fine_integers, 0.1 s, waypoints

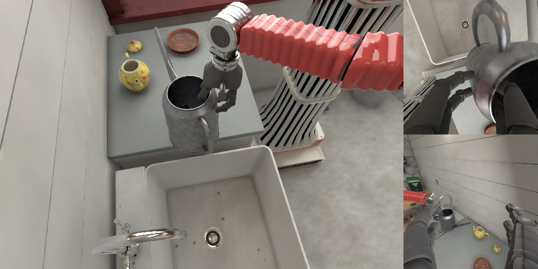R 445 -172 1562, 73 64 -24, 67 -74 7, 126, tips 18 -74 147, 18 74 147, -18 74 147, -18 -74 147. L 540 309 1151, 10 8 -99, 96 -27 7, 0, tips 19 14 144, 18 0 144, -18 0 144, -18 12 144. Camera 626 667 1713, -4 -44 -90, -98 17 -4
44535,-17224,156159,-20352,-8530,-16374,12610,1842,-7382,14668,1842,7364,14674,-1842,7364,14674,-1842,-7363,14674,53952,30884,115117,-24965,-18890,-1942,0,1867,1369,14362,1842,-4,14396,-1842,-44,14391,-1842,1192,14362

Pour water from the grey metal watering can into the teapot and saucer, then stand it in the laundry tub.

44438,-17274,156188,-20350,-8527,-16396,12610,1842,-7381,14669,1842,7362,14675,-1842,7362,14675,-1842,-7362,14675,52585,34861,114972,-24415,-20864,-1672,0,1910,-1433,12518,1542,2898,12388,-2042,3394,11678,-2042,-2082,12313
